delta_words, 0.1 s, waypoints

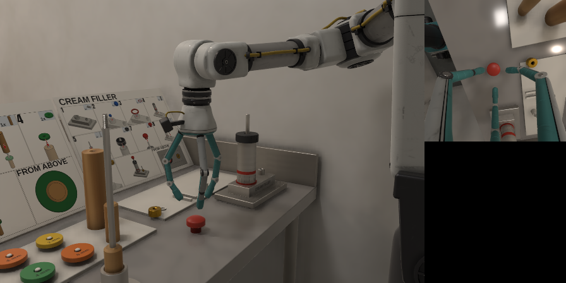R -35 295 776, -2 100 2, -27 -2 96, 58, tips 0 -35 199, 30 18 199, -31 17 199. Base. Camera 371, 0 22 98, 100 0 0

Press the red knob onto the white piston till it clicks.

R left 1 down 6 near 3 tipnear 1 ccw 1 tipright 1t500500500i500500500m500500500 B501500500
